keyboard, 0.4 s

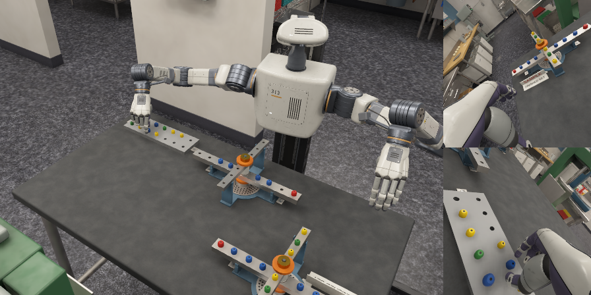R -288 935 1336, 0 100 -2, 1 -2 -100, 18, tips 15 24 125, 15 70 125, 7 43 74, -10 40 66, -21 39 60. L 441 759 797, 0 100 0, 41 0 91, 96, tips 15 12 123, 21 -106 124, 4 -106 125, -13 -107 122, -28 -104 102. Base. Camera 971, 1 61 79, 100 -2 0

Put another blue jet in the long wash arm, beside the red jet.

R> d2 f7 x8 thumb -1 6 0 index 0 -5 0
